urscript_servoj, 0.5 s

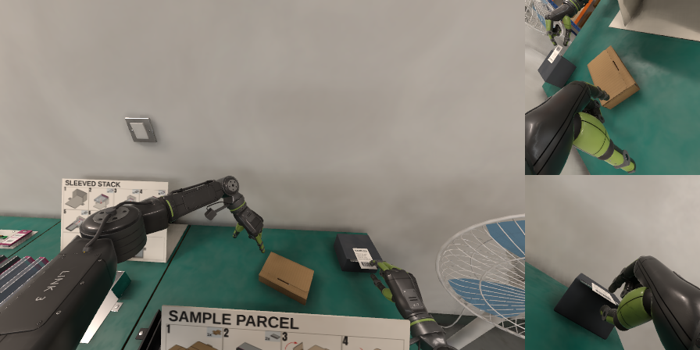R joints -23 16 19 114 98 -15 -75, 446 -340 81, 82 7 -57, 57 4 82, 12, tips 15 28 124, 15 67 125, 6 43 75, -10 40 66, -22 39 60. L joints 83 17 -95 55 120 -75 -85, 536 60 91, 4 9 -99, 44 89 10, 71, tips 15 12 123, 15 -106 123, 6 -43 74, -10 -40 66, -21 -39 60. Torso joints 426. Base. Camera 112 1 620, 86 2 -50, 2 -100 0
servoj([-0.3974, 0.2746, 0.3350, 1.9878, 1.7123, -0.2658, -1.3132]) # right
rq_move(222) # right
set_thumb([0.015, 0.028, 0.124]) # right
set_index([0.015, 0.067, 0.125]) # right
set_middle([0.006, 0.043, 0.075]) # right
set_ring([-0.010, 0.040, 0.066]) # right
set_little([-0.022, 0.039, 0.060]) # right
servoj([1.4543, 0.2966, -1.6665, 0.9613, 2.1019, -1.3161, -1.4759]) # left
rq_move(65) # left
set_thumb([0.015, 0.012, 0.123]) # left
set_index([0.015, -0.106, 0.123]) # left
set_middle([0.006, -0.043, 0.074]) # left
set_ring([-0.010, -0.040, 0.066]) # left
set_little([-0.021, -0.039, 0.060]) # left
set_torso([0.426])
set_base([0.000, 0.000, 0.0000])

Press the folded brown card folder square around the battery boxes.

servoj([-0.3504, 0.4010, 0.2484, 1.9566, 1.4962, -0.2141, -1.0234]) # right
rq_move(246) # right
set_thumb([0.015, 0.034, 0.124]) # right
set_index([0.016, 0.059, 0.125]) # right
set_little([-0.021, 0.039, 0.059]) # right
servoj([1.4552, 0.2980, -1.6665, 0.9647, 2.1018, -1.3155, -1.4740]) # left
set_middle([0.006, -0.044, 0.074]) # left
set_base([0.000, 0.000, -0.0001])
